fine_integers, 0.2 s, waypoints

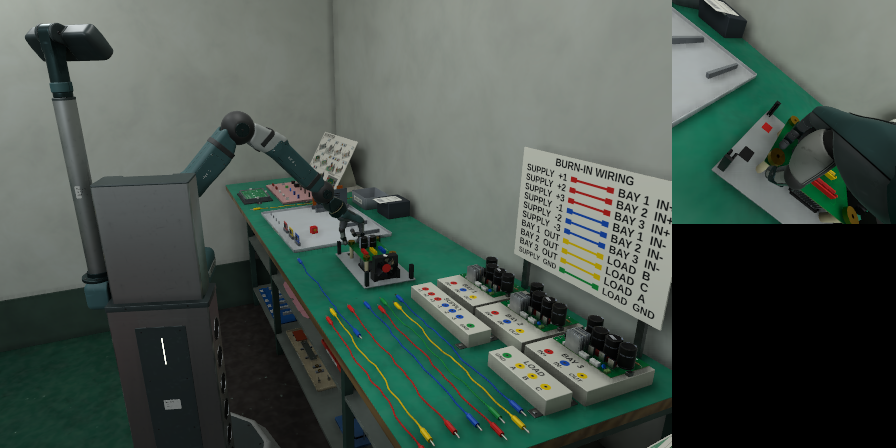R 325 -554 878, 10 2 -100, 28 -96 0, 19, tips 15 23 124, 15 71 126, 6 44 74. Base. Camera -1343 -415 1527, 94 -5 -33, -6 -100 -3
32520,-55423,87793,-30967,-4449,-1526,1929,1512,2288,12398,1535,7059,12555,631,4375,7367,0,0,0

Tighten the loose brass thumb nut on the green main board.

32572,-55399,87800,-30972,-4436,-1507,1958,1510,2301,12398,1523,7080,12561,575,4377,7369,-2,0,0
